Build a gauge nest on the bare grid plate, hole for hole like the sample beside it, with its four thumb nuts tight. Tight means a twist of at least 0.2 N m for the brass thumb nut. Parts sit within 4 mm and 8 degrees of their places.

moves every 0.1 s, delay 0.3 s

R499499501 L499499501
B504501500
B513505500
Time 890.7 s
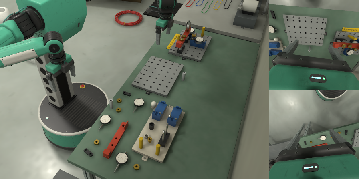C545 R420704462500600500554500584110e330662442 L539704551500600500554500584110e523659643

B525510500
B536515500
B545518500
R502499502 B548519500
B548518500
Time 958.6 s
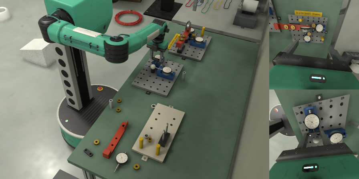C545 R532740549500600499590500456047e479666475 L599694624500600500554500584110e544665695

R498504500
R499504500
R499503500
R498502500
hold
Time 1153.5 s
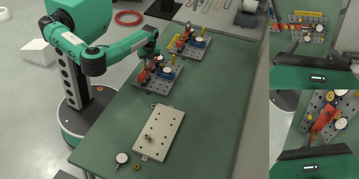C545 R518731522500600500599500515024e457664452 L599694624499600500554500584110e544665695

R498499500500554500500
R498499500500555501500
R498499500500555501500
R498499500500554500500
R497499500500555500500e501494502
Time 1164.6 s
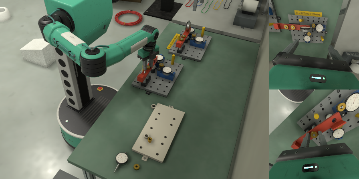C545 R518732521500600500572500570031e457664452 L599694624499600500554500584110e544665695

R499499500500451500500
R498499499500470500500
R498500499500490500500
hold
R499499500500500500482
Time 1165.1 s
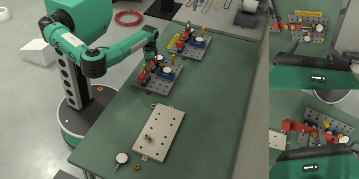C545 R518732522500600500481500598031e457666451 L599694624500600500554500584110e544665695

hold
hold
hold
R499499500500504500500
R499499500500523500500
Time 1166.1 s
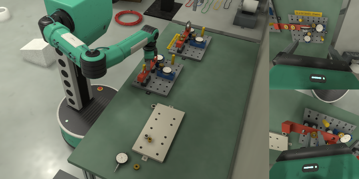C545 R518732521500600500507500600025e457666452 L599694624500600500554500584110e544665695

R499499500500555500500e501497501
R498499500500555500500
R498499499500554500500
R498499499500554500500
R498499500500555500500e502494503
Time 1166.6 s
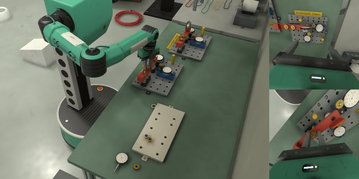C545 R518732521500600500589500545025e457664452 L599694624500600500554500584110e544665695

R498499500500555501500
R498499500500554501500
R498499500500554500500
R498499500500555500500
R498499500500554501500
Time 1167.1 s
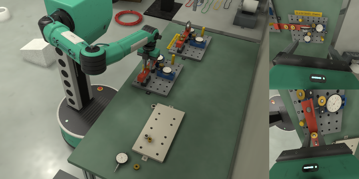C545 R518732521500600500584500445025e457662452 L599694624500600500554500584110e544665695

R498499500500555501500e502495502
R498499500500555500500
R498499500500554500500
R498499500500554500500
R498499500500554501500e502494503
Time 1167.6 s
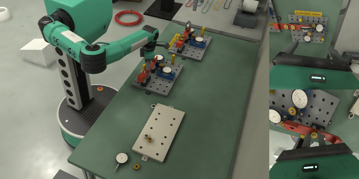C545 R518732521500600500495500400025e458660452 L599694624499600500554500584110e544665695

R498499500500555501500
R498499500500555500500
R498499500500551500500
R499499500500531501500
R499499500500511501500
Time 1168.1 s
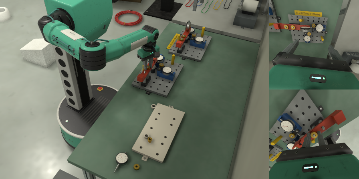C545 R518732521500600500412500453025e457657453 L599694624499600500554500584110e544665695

hold
hold
R498498500500500500510
R498498500500500500507
hold
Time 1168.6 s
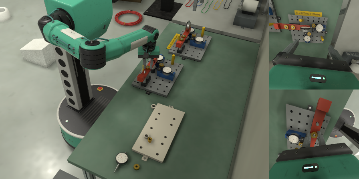C545 R518732521500600500400500501025e457656453 L599694624500600500554500584110e544665695

hold
R499500500500496500500
R499500500500477500500
R499499499500456500500e502504501
R498499499500447500500
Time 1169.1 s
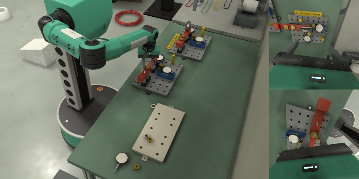C545 R518732521500600500400500501032e457656453 L599694624500600500554500584110e544665695

R498499500500446500500
R499500500500445500500
R499500500500445499500e501505500
R499499500500446499500
R498498499500446500500
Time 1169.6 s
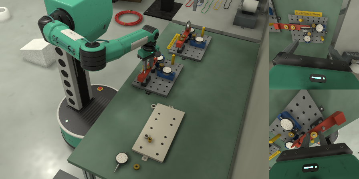C545 R518732521499600500427499432032e458658453 L599694624500600500554500584110e544665695

R498499499501445500500e500503500
R499500500501445500500
R499499500500446500500
R499499500500446500500
R498499500500446500500
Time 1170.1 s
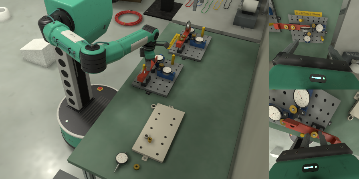C545 R518732521499600500523500403032e457660452 L599694624500600500554500584110e544665695

R498499499501445499500e500502500
R499500499501445500500
R499499500500446500500
R499499500500446500500
R499500500500445500500
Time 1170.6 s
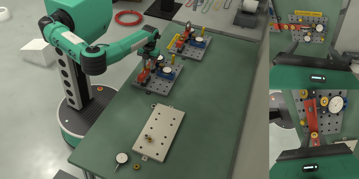C545 R518732521499600500595500470032e457662452 L599694624500600500554500584110e544665695

R499500499500445500500e500504499
R498499500500446500500
R498499500501446500500
R499499500501446500500e500501500
R499499499500446500500
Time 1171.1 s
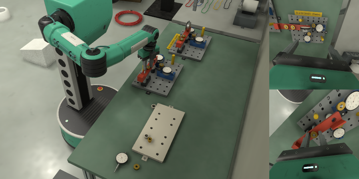C545 R518732521499600499574501567032e458664452 L599694624499600500554500584110e544665695

R498499500500449499500
R498499500500469499500
R499499499500489500500
hold
R499500500500500500482
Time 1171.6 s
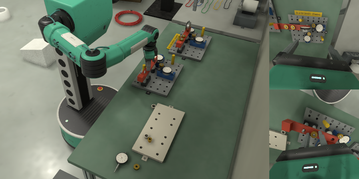C545 R518732521500600500481500598032e457666451 L599694624499600500554500584110e544665695

hold
hold
hold
R498499500500504500500
R498499500500524500500
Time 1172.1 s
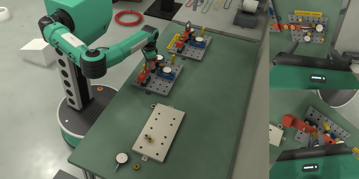C545 R518732521500600500472500596025e457666451 L599694624500600500554500584110e544665695

R498499500500544500500
R498499500500552500500e501497501
R498499500500554500500
R498499500500555500500
R498499500500555500500
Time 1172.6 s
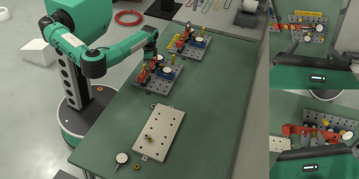C545 R518732521500600500517500599024e457666451 L599694624499600500554500584110e544665695

R499499500500554501500e502496502
R499499500500554501500
R498499500500554500500
R498499500500554500500
R498499500500555500500
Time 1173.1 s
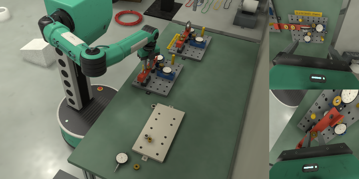C545 R518732521499600500594501535025e457664452 L599694624500600500554500584110e544665695

R498499500500555500500e502494503
R498499500500554501500
R498499500500554501500
R498499500500555500500
R498499500500555500500
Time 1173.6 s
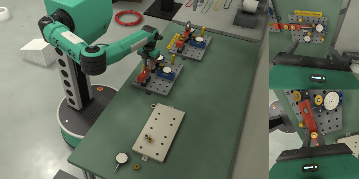C545 R518732521500600500578500437024e457662452 L599694624500600500554500584110e544665695

R498499500500555500500
R498499500500554500500e502493503
R498499500500554501500
R498499500500554501500
R499499500500554500500
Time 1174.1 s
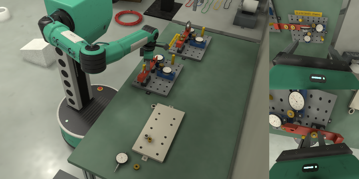C545 R518732521500600500485500401024e457660452 L599694624500600500554500584110e544665695

R499499500500555500500
R499499500499555500500
R498499500499551500500e502493503
R498499500500532500500
hold
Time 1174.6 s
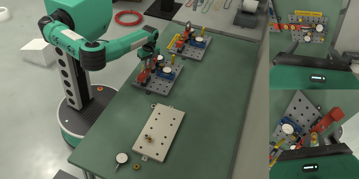C545 R518732521500600500407500463024e457657453 L599694624500600500554500584110e544665695

hold
hold
R498499500500500500510
R498499500500500500507
hold
hold
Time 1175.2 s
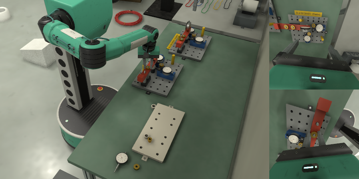C545 R518732521500600500400500501024e458655453 L599694624499600500554500584110e544665695

R499499499500496500500
R499500500500488500500
R499501500500475500500
R499500500500460500500
R499499499500452500500
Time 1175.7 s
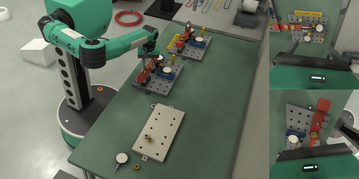C545 R518732521500600500400500498031e458655453 L599694624500600500554500584110e544665695

R498499499501449500500e500505499
R498500500501448500500
R499500500500448499500
R499499500500449499500
R498499500500449500500e501504500
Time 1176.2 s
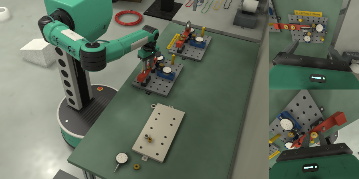C545 R518732521499600500428500431031e458658453 L599694624500600500554500584110e544665695

R498499500500449500500
R499499500500448500500
R499499499500448500500
R499499499500449500500e500504499
R499499500501449500500
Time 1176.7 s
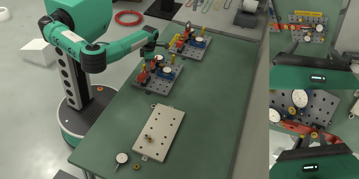C545 R518732521499600500517500401031e458661452 L599694624500600500554500584110e544665695

R498500500501449500500e500501500
R498500499500448500500
R499499500500448499500
R499499500500460500500
R499499499500482500500
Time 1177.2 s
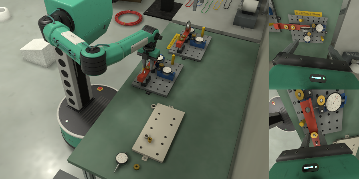C545 R518732521499600500592501460031e458662452 L599694624500600500554500584110e544665695

R499499500
hold
R498500500500500500482
hold
hold
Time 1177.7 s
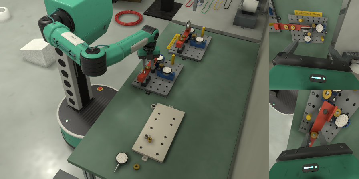C545 R518732521500600499599501515031e458663452 L599694624500600500554500584110e544665695

hold
R498499500500510500500
R498499500500527500500
R498499500500538500500
R498499500500541500500
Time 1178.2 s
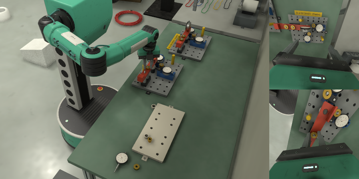C545 R518732521499600500599501515024e458663452 L599694624500600500554500584110e544665695

R498499500500542500500e501497501
R498499500500542500500
R498499500500541500500
R498499500500541500500
R499499500500540501500e501497501
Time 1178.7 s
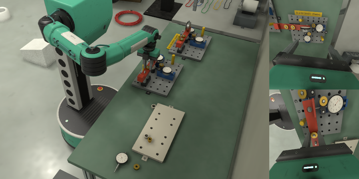C545 R518732521500600500587500451024e458663452 L599694624500600500554500584110e544665695

R498499500500537501500
R498499500500534500500
R498499500500534500500
R499499500500526500500
R499499500500512500500
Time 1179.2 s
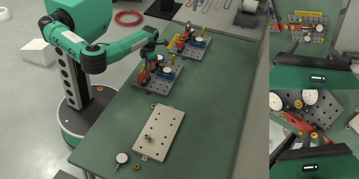C545 R518732521499600500530500405025e458661452 L599694624499600500554500584110e544665695

hold
hold
R499499500500506499500
R499499500500511499500
R498499500500508500500
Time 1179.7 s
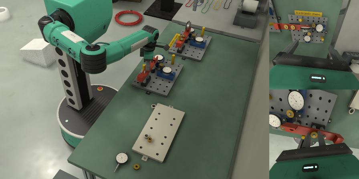C545 R518732521499600500495500400025e458661452 L599694624500600500554500584110e544665695

hold
hold
R498499500500501500510
R498499500500501500508
R499499500
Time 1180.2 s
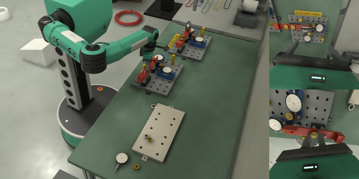C545 R518732521500600500485500401024e458660452 L599694624499600500554500584110e544665695

hold
hold
hold
R498491500e499494500
R498482499e497490499
R498472493500499500500e492487496
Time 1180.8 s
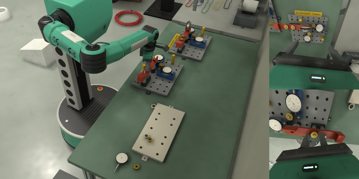C545 R518732521499600500484500401032e458660452 L599694624500600500554500584110e544665695

R497467484500498500514e486484493
R495473469500497500500
R493484456500496500500
R493494449500495500500
R493502447500494500500
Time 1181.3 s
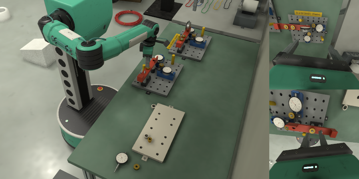C545 R518722518500600500486500401032e454654451 L599694624499600500554500584110e544665695

R493508448500494500500
R493511449500495500500
R493513449500495500500e473509487
R493513448500495500500e475508489
R493512449499495500500e478509491
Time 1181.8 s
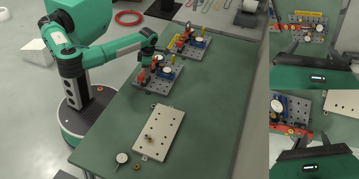C545 R514719491499600500496500400046e436657440 L599694624500600500554500584110e544665695

R493513449499495500500e479510492
R493513449500494500500e480511493
R493513449500494499500e484508495
R493513449499495499500e487508496
R493512449499495500500
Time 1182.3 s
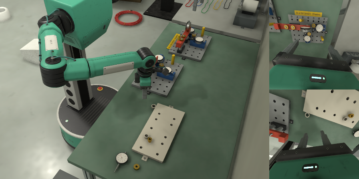C545 R510727463499600500506500400046e422662434 L599694624500600500554500584110e544665695

R493513449500495500500
R493513449500495500500
R493513449499495500500
R493512450499495499500
R493512450500494499500
